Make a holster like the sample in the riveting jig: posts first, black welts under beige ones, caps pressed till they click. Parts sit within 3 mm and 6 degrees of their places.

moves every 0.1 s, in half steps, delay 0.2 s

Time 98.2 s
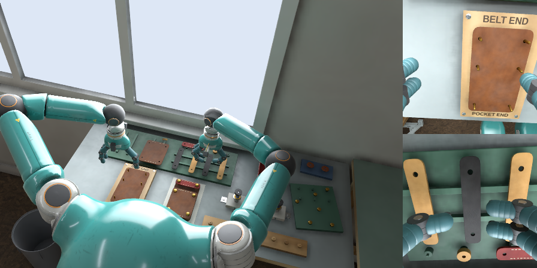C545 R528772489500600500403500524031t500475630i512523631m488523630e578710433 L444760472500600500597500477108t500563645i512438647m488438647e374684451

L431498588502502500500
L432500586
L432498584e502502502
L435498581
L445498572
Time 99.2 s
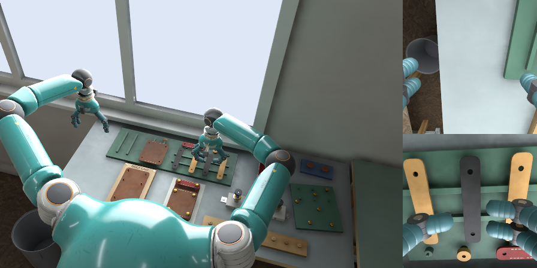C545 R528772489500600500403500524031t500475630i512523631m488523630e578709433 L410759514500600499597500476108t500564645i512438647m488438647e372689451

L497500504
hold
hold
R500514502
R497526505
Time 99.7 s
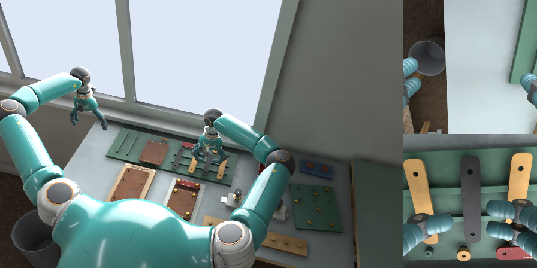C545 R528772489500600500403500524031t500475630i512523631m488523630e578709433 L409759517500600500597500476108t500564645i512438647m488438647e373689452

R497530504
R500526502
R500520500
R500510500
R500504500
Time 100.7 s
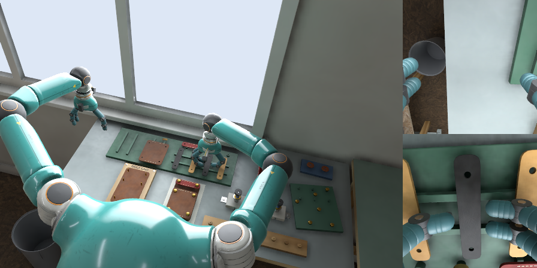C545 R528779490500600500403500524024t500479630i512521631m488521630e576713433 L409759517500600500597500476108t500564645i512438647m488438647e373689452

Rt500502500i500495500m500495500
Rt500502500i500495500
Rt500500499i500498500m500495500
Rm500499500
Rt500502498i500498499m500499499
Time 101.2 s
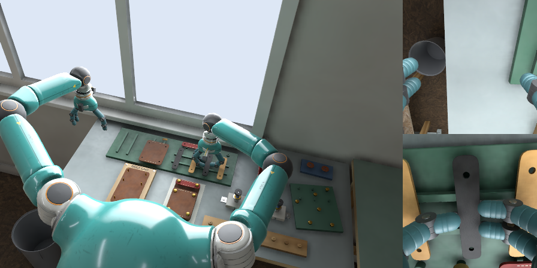C545 R528779490500600500403500524016t500482630i512515631m488515631e576713433 L409759517500600500597500476108t500564645i512438647m488438647e373689452

hold
Rt500504499i500497499m500498499
hold
hold
hold
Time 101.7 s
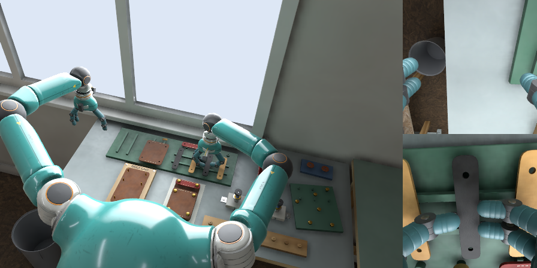C545 R528779490500600500403500524016t500482630i512515631m488515630e576713433 L409759517500600500597500476108t500564645i512438647m488438647e373689452

R500488500
R500470498
R498442498
R493422493e502456500
R475422483500502500500e495454503
R455434471
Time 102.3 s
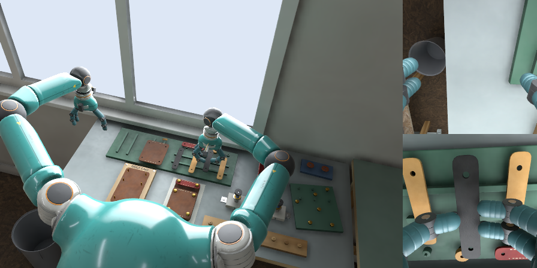C545 R527770489500600500403500524016t500482630i512515631m488515630e577710433 L409759517500600500597500476108t500564645i512438647m488438647e373689452

R433462460
R416486450
R409498447 L500500500
R406500448
R406500448e447494522
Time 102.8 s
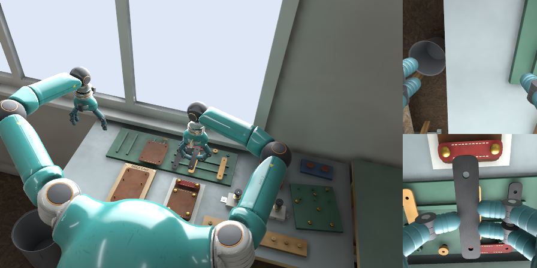C545 R511758479500600500403500524016t500482630i512515631m488515630e573703435 L409759517500600500597500476108t500564645i512438647m488438647e373689452

R408500449e445490520
R408500449
R408500449
R409500447
R410504449
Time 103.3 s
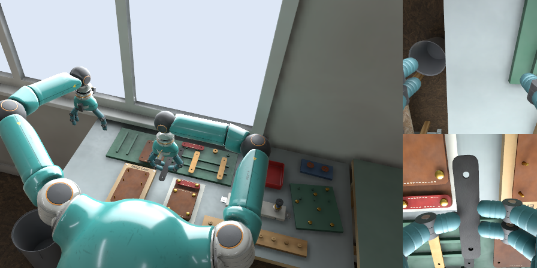C545 R485758464500600500403500524016t500482630i512515631m488515630e558701441 L409759517500600500597500476108t500564645i512438647m488438647e373689452

R417518455
R432538462
R460552476
R484560491e484528501
R496548497
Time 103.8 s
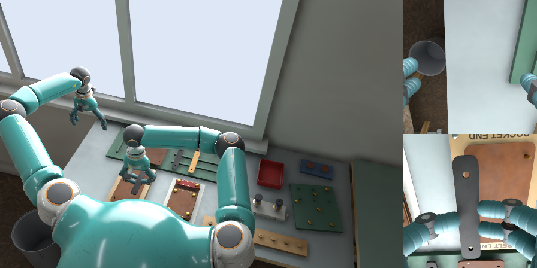C545 R463764452500600500403500524016t500482630i512515631m488515630e539704444 L409759517500600500597500476108t500564645i512438647m488438647e373689452

R500532500
R500520500
R500510500
R500504500
hold
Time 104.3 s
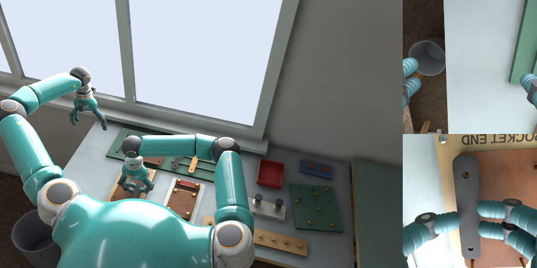C545 R462774451500600500403500524016t500482630i512515631m488515630e536710444 L409759517500600500597500476108t500564645i512438647m488438647e373689452

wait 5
R500502500498500498500
R500504500
R500506500500500500500
R500508500
R500508500
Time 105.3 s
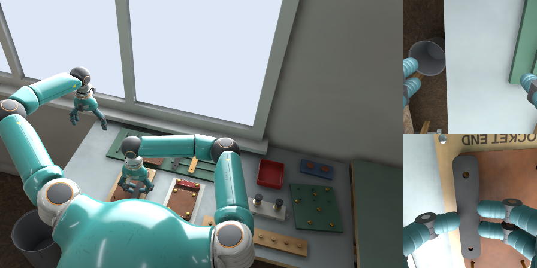C545 R462775451501600499403501524016t500482630i512515631m488515630e536710444 L409759517500600500597500476108t500564645i512438647m488438647e373689452

R500508500
R500508500
R500510500
R500510500
R500508500
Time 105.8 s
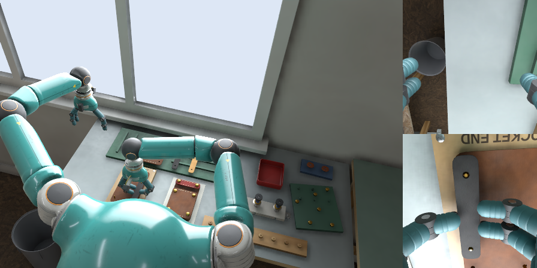C545 R462777451500600499403501524016t500482630i512515631m488515630e536712444 L409759517500600500597500476108t500564645i512438647m488438647e373689452

R500506500
hold
hold
hold
Rt500502499i500498499m500499499
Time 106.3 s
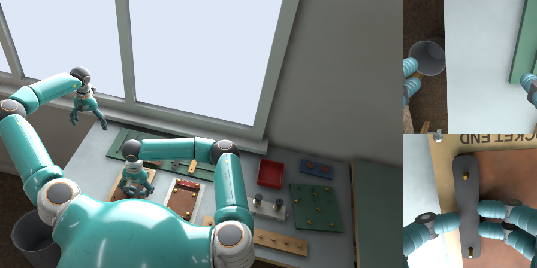C545 R462779451501600499403501524016t500482630i512515631m488515630e536713444 L409759517500600500597500476108t500564645i512438647m488438647e373689452

Rt500501500i500499500m500499500
Rt500498500i500502500m500502500
Rt500497500i500503500m500503500
Rt500495500i500506500m500506500
Ri500506500m500506500
Rm500504500
hold
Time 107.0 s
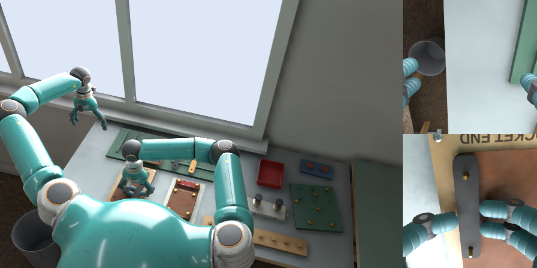C545 R462779451501600499403501524021t500479630i512518631m488518630e536713444 L409759517500600500597500476108t500564645i512438647m488438647e373689452

hold
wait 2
Rt500500499
R500490500
R500470500
R503458505
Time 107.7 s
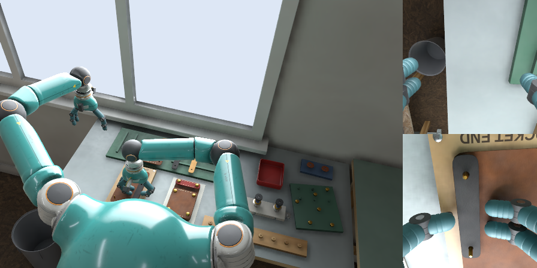C545 R462779451501600499403501524028t500477629i512522631m488522631e536713444 L409759517500600500597500476108t500564645i512438647m488438647e373689452

R510456512
R526466532t500499500i500501499m500501500
R546484556
R561496573i500501500m500501500e546494497
R565500581e542494496
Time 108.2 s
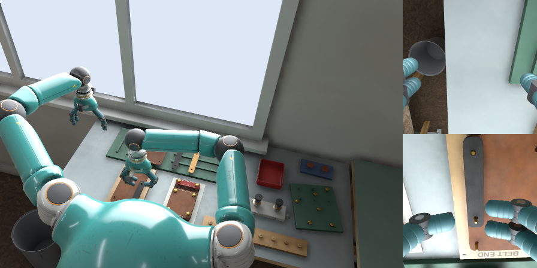C545 R466769456500600500403500524028t500477629i512522631m488522631e539708444 L409759517500600500597500476108t500564645i512438647m488438647e373689452

R565500582e533498497
R565502582502498500500e527502497
R567502583e527502495
R565500581e517502497
R559500573e506502499
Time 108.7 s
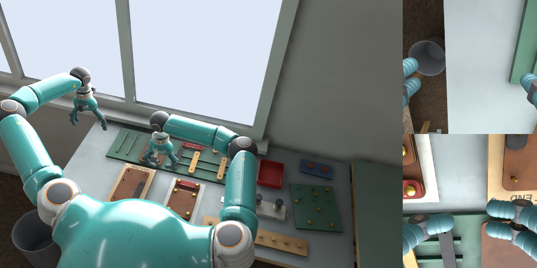C545 R484769479500600500403500524029t500476629i512523631m488523631e549707443 L409759517500600500597500476108t500564645i512438647m488438647e373689452

R549500561e500502500
R536506544e498504502
R521514527
R509516514
R503510505
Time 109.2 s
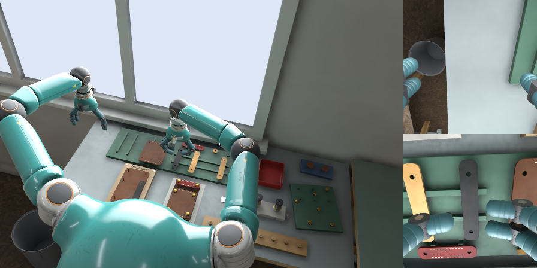C545 R498770496500600499403500524029t500476629i512523631m488523631e551709443 L409759517500600500597500476108t500564645i512438647m488438647e373689452

R500506500
hold
hold
hold
R496514499
R494528499500502500500
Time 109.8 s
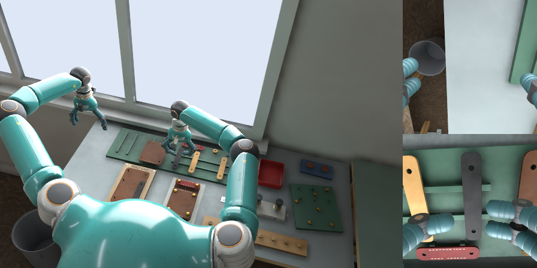C545 R499772496500600500403500524029t500476629i512523631m488523631e551709443 L409759517500600500597500476108t500564645i512438647m488438647e373689452

R496530499
R500526500
R500518500
R500512500
hold
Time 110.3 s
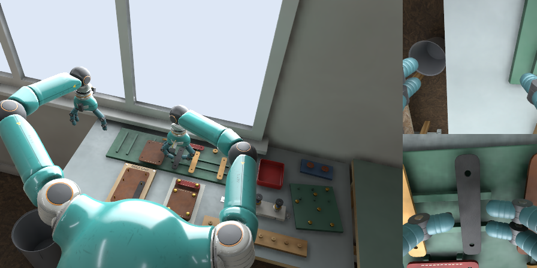C545 R498778496500600500403500525029t500476629i512523631m488523631e550713443 L409759517500600500597500476108t500564645i512438647m488438647e373689452

hold
Rt500504501i500496500m500496500
Rt500505501i500495500m500495500
Rt500505500i500495500m500495500
Ri500495500m500495500
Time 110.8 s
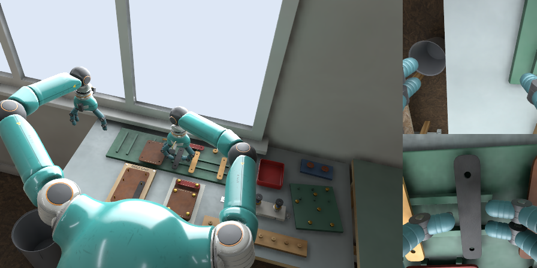C545 R498779496500600500403500524024t500479630i512521631m488520631e550714443 L409759517500600500597500476108t500564645i512438647m488438647e373689452

Rt500502500i500495500m500495500
Rt500502500i500495500m500495500
Rt500503500i500495500m500495500
Rt500500499i500499499m500499499
Rt500502497i500498498m500498498
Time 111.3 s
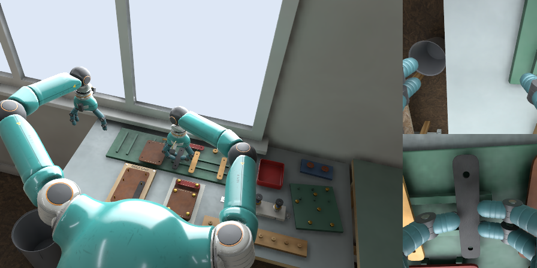C545 R498779496500600500403500524016t500482630i512515631m488515631e550714443 L409759517500600500597500476108t500564645i512438647m488438647e373689452

Rt500503497
Rt500504498i500497499m500497499
hold
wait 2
R498486498
R497472493
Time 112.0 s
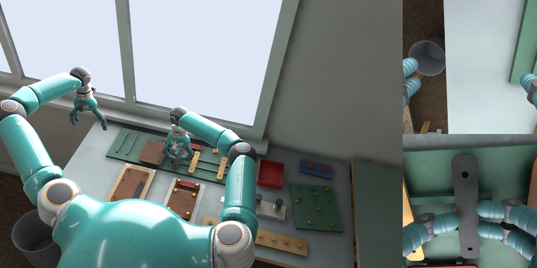C545 R498779496500600500403500525016t500481630i512514631m488514631e550714443 L409759517500600500597500476108t500564645i512438647m488438647e373689452

R485466483
R467470471
R442482456e483484503
R422496441e471492504
R413504434e460500504
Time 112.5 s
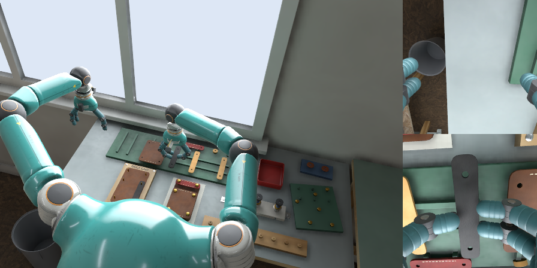C545 R493772491500600500403500525016t500481629i512514631m488514631e550710443 L409759517500600500597500476108t500564645i512438647m488438647e373689452

R411504433e452502505
R411504435e446502503
R411506433e443504501
R411504435e437502498
R415504438500498502500e438502496
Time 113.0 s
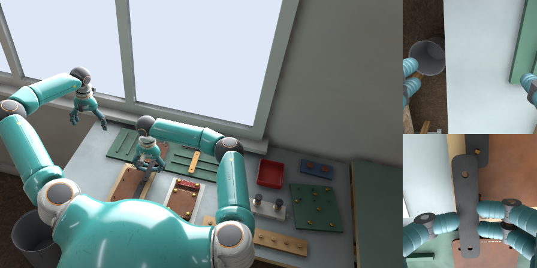C545 R468773473500600500403500524016t500481629i512514631m488514631e539710444 L409759517500600500597500476108t500564645i512438647m488438647e373689452

R426504444
R438504453
R456502467
R469502480
R482500488
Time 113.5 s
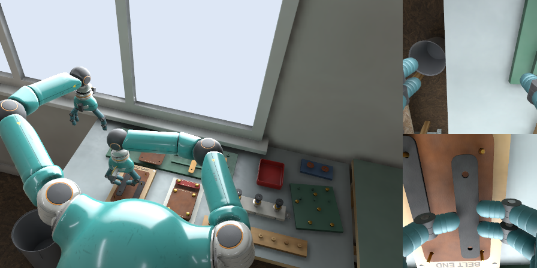C545 R447774457500600500403500524016t500481629i512514631m488514631e520711443 L409759517500600500597500476108t500564645i512438647m488438647e373689452

R491500492
hold
hold
hold
hold
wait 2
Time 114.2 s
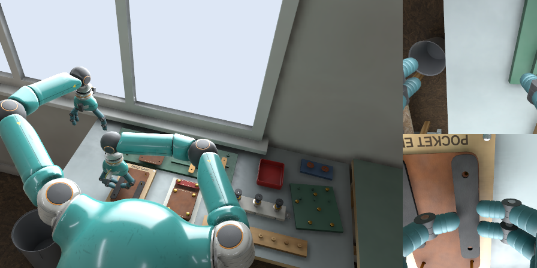C545 R445774456500600500403500524016t500481629i512514631m488514631e518711442 L409759517500600500597500476108t500564645i512438647m488438647e373689452

R500502500502502502500
R500504500
R502504500
R502504500
R500506500
R500508500
R500508500
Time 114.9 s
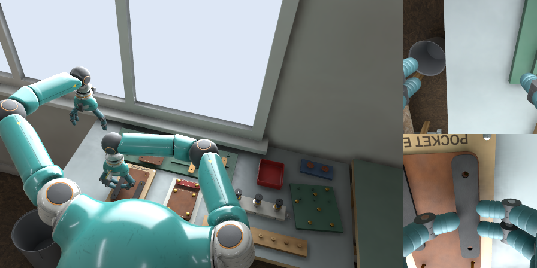C545 R445775456498600501403498524016t500481629i512514631m488514631e519711442 L409759517500600500597500476108t500564645i512438647m488438647e373689452

R500510500
R500510500
R500508500500500502500
R500508500
R500506500
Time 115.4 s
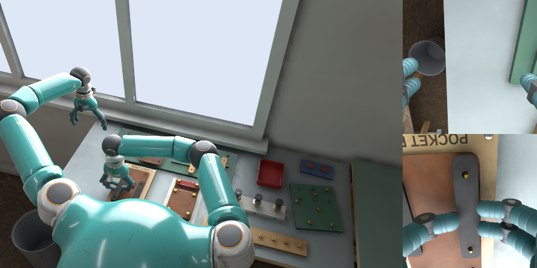C545 R445778456499600501403498524016t500481629i512514631m488514631e519713442 L409759517500600500597500476108t500564645i512438647m488438647e373689452

hold
hold
Rt500503499i500498499
Rt500501500i500499500m500499500
Rt500499500i500501500m500501500
Rt500498500i500503500m500503500
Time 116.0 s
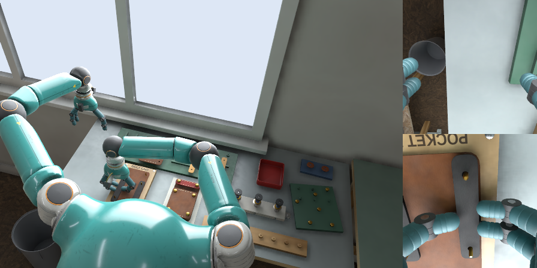C545 R445779456498600500403498524016t500481630i512514631m488514631e519714442 L409759517500600500597500476108t500564645i512438647m488438647e373689452

Rt500496500i500504500m500504500
Rt500496500i500507500m500507500
hold
hold
hold
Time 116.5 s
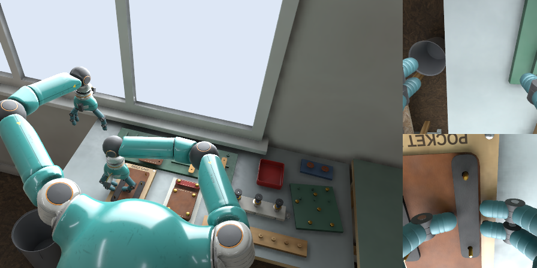C545 R445779456498600501403498524023t500478630i512518631m488518631e519714442 L409759517500600500597500476108t500564645i512438647m488438647e373689452

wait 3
R500498500
R500482500
R500460500
R504434503
R511418504t500499500i500501500m500501500e514448503
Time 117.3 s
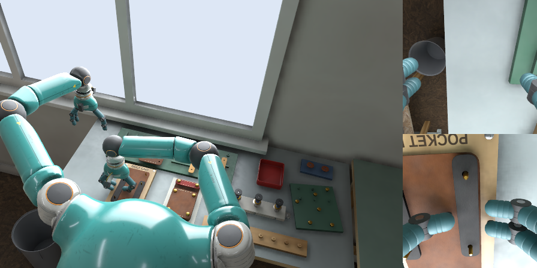C545 R445776456498600501403497524028t500477630i512522631m488522631e520712442 L409759517500600500597500476108t500564645i512438647m488438647e373689452

R536428511500500498500
R563448521
R583474525
R594492529
R598500530
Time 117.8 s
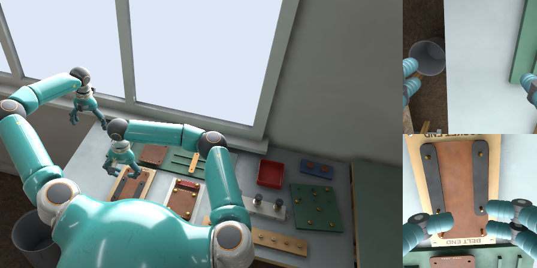C545 R453759458498600501403498525030t500476630i512523631m488523631e527703444 L409759517500600500597500476108t500564645i512438647m488438647e373689452

R598502530
R600502530e584494488
R600500532498498498500e581494484
R598500532e573500482
R598500530
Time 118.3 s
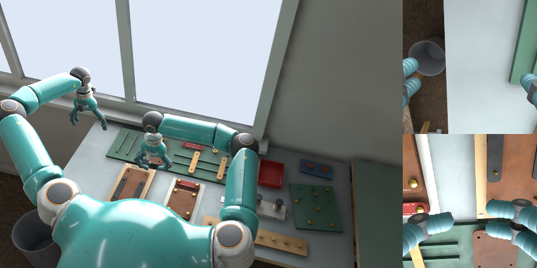C545 R479758466498600501403498524030t500476630i512523631m488523631e552703443 L409759517500600500597500476108t500564645i512438647m488438647e373689452

R598498530
R598500530
R598500532
R598500532
R598500530498500498500e549494469
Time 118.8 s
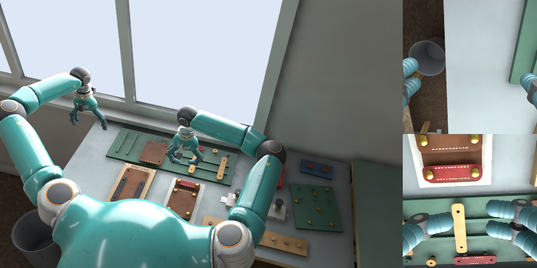C545 R507758475499600500403499524030t500476630i512523631m488523631e572703436 L409759517500600500597500476108t500564645i512438647m488438647e373689452

R598504530e540494473
R590514528500500498500e533502478
R579528524
R554540517
R527550509
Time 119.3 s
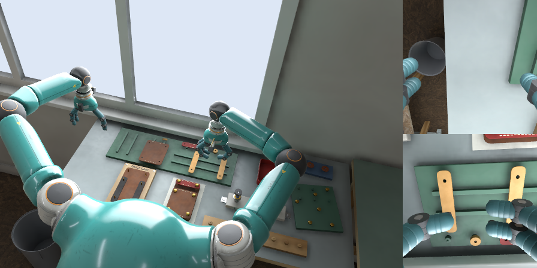C545 R534759483500600500403500524030t500476630i512523631m488523631e584703428 L409759517500600500597500476108t500564645i512438647m488438647e373689452

R509544504
R502532500
R500518498
R498510500
hold
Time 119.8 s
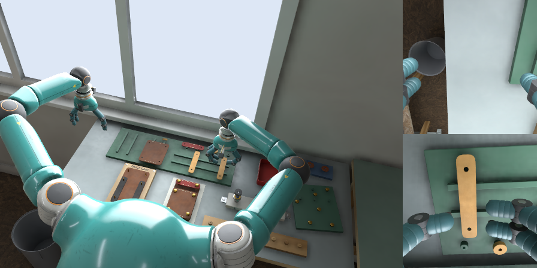C545 R542771486500600500403500524030t500476630i512523631m488523631e587709426 L409759517500600500597500476108t500564645i512438647m488438647e373689452

hold
hold
R504514501
R506526501500502500500
R504530499
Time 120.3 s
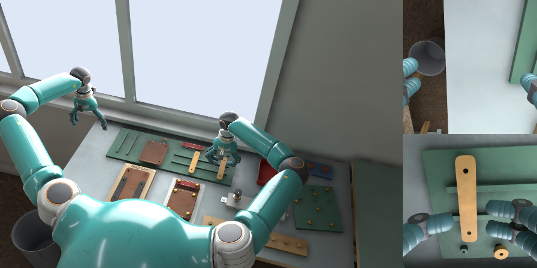C545 R542772486500600500403500524030t500476630i512523631m488523631e587710426 L409759517500600500597500476108t500564645i512438647m488438647e373689452

R500526500
R500520500
R500512500
hold
hold
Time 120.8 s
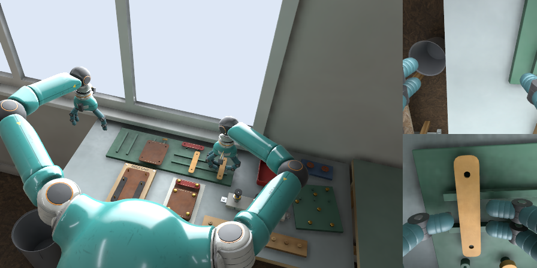C545 R542779486500600500403500524030t500476630i512523631m488523631e587713426 L409759517500600500597500476108t500564645i512438647m488438647e373689452

Rt500505500i500495500m500495500
Rt500506500
Ri500494500m500494500
Rt500503500i500494500m500494500
Rt500502500i500494500m500494500
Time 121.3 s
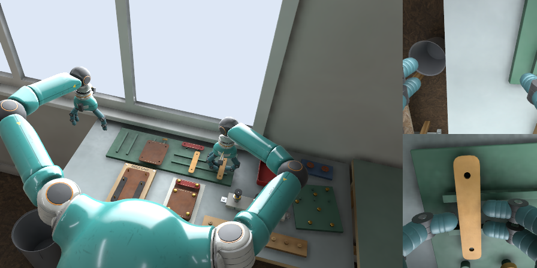C545 R542779486500600500403500525020t500481630i512518631m488518631e587714426 L409759517500600500597500476108t500564645i512438647m488438647e373689452

Rt500502500i500494500m500494500
Rt500499499i500499499m500499499
Rt500502497i500499498m500499498
Ri500499498m500499498
Rt500504498i500497499m500497499
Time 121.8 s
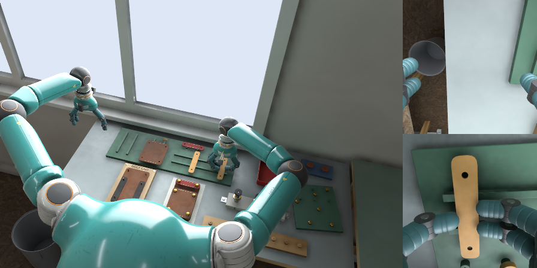C545 R542779486500600500403500525016t500481630i512514631m488514631e587713426 L409759517500600500597500476108t500564645i512438647m488438647e373689452

hold
hold
R500488500
R500470498
R498442498e505466497
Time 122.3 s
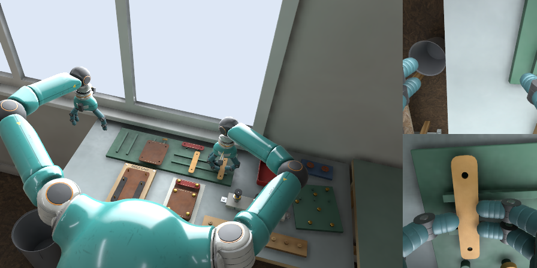C545 R542779486500600500403500525016t500481629i512514631m488514631e587713426 L409759517500600500597500476108t500564645i512438647m488438647e373689452

R493422493e502456498
R475422485e495456503
R452436476e488468508
R427462469e476484518
R409484463e469494522
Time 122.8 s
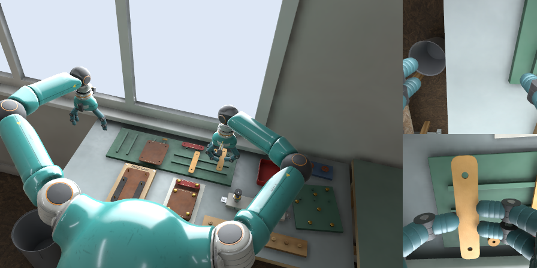C545 R538762483500600501403500525016t500481629i512514631m488514631e587705426 L409759517500600500597500476108t500564645i512438647m488438647e373689452

R402498460e460500529
R402500460e455502530
R404502458e449500531
R402500458e441498531
R402498460e437500530
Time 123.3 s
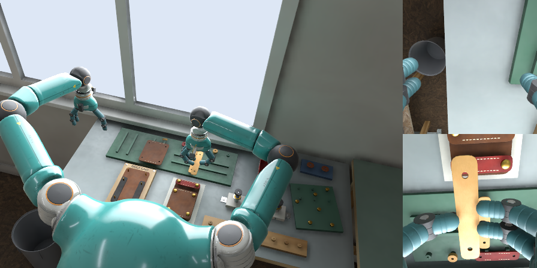C545 R513758473500600500403500524016t500481629i512514631m488514631e578703433 L409759517500600500597500476108t500564645i512438647m488438647e373689452

R404500460e431500529
R404500460e427498526
R402500460e422498523
R402502460e421500519
R404504460e418500514
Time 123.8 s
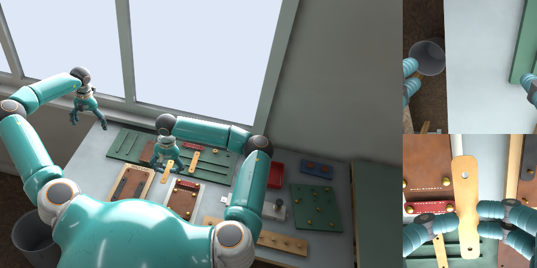C545 R486758461500600500403500524016t500481629i512514631m488514631e560702441 L409759517500600500597500476108t500564645i512438647m488438647e373689452

R415520465
R430538472
R457552481
R481558492
R495548497
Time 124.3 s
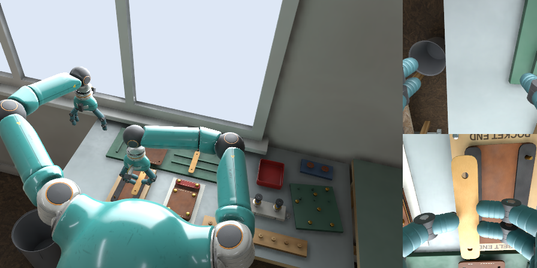C545 R463764452500600500403500524016t500481629i512514631m488514631e539704444 L409759517500600500597500476108t500564645i512438647m488438647e373689452

R500532500
R500518500
R500510500
hold
R502502500
